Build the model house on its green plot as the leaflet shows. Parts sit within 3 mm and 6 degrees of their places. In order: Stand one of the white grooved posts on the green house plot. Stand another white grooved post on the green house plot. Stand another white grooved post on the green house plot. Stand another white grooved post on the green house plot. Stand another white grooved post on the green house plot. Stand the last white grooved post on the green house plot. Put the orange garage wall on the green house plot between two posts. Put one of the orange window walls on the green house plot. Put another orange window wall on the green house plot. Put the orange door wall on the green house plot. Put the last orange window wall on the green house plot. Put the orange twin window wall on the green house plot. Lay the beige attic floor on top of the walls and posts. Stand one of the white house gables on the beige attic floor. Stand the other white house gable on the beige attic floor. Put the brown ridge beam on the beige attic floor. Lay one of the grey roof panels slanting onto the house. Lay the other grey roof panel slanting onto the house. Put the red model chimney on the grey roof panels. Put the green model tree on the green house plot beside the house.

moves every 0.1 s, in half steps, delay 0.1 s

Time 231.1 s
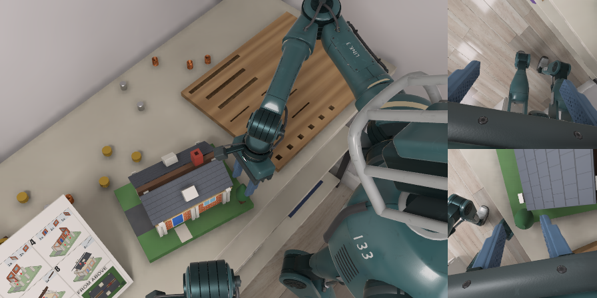C557 R512749387483598489451501587048e554681459 L494716301500600500518500598110e506682229

R507418443e463448467
R506444449e467456471
R503466464
R503484482498500500500
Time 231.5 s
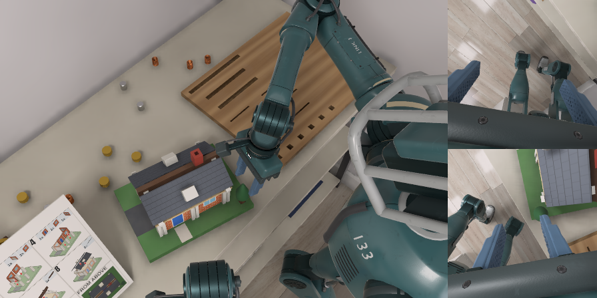C557 R514731377483598490451500587048e547670452 L494717300500600500518500598110e506682229

hold
hold
hold
hold
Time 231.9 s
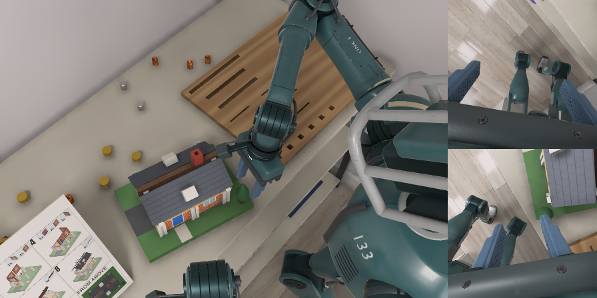C557 R514730375483598489450501587048e547669452 L494716301500600500518500598110e506682229

hold
hold
hold
hold
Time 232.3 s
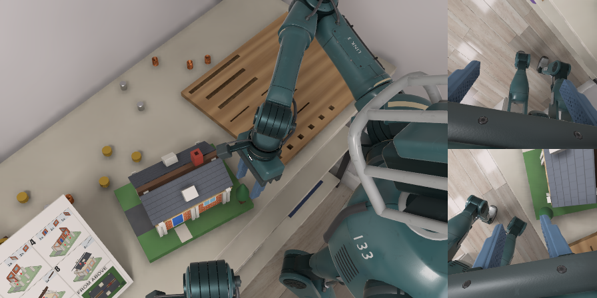C557 R514730375483598489450501587048e547669452 L494716301500600500518500598110e506682229

hold
hold
hold
hold
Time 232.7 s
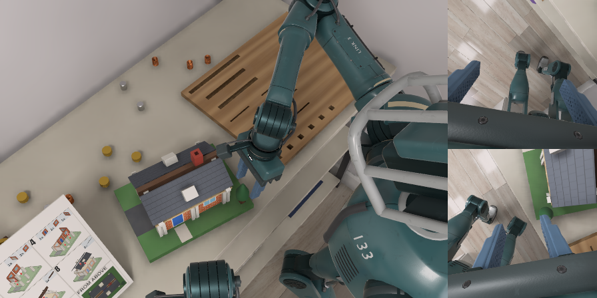C557 R514730375483598489450501587048e547669452 L494717300500600500518500598110e506682229

done
